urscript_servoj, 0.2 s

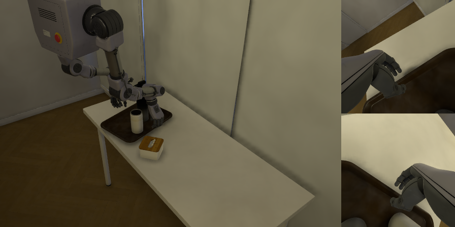R joints 5 -4 65 160 72 -82, 386 -149 794, 1 38 -93, -2 -93 -38, 33, tips 15 23 124, 23 71 125, 5 70 125, -13 71 122, -33 72 109. L joints 6 -5 64 158 71 -83, 392 140 795, 0 -37 -93, -1 -93 37, 33, tips 15 -23 124, 23 -71 125, 5 -71 125, -13 -72 122, -33 -71 109. Torso joints 681. Base. Camera -776 -1215 1923, 64 52 -56, 63 -77 0
servoj([0.0852, -0.0767, 1.1371, 2.7855, 1.2496, -1.4277]) # right
rq_move(168) # right
set_thumb([0.015, 0.023, 0.124]) # right
set_index([0.023, 0.071, 0.125]) # right
set_middle([0.005, 0.070, 0.125]) # right
set_ring([-0.013, 0.071, 0.122]) # right
set_little([-0.033, 0.072, 0.109]) # right
servoj([0.1014, -0.0933, 1.1175, 2.7635, 1.2390, -1.4477]) # left
rq_move(167) # left
set_thumb([0.015, -0.023, 0.124]) # left
set_index([0.023, -0.071, 0.125]) # left
set_middle([0.005, -0.071, 0.125]) # left
set_ring([-0.013, -0.072, 0.122]) # left
set_little([-0.033, -0.071, 0.109]) # left
set_torso([0.681])
set_base([0.000, 0.000, 0.0000])

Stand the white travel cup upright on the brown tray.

servoj([0.1031, -0.0744, 1.0836, 2.7842, 1.2153, -1.4142]) # right
rq_move(169) # right
set_ring([-0.013, 0.072, 0.122]) # right
servoj([0.1225, -0.0913, 1.0559, 2.7596, 1.2013, -1.4295]) # left
set_index([0.022, -0.071, 0.125]) # left
set_ring([-0.013, -0.071, 0.122]) # left
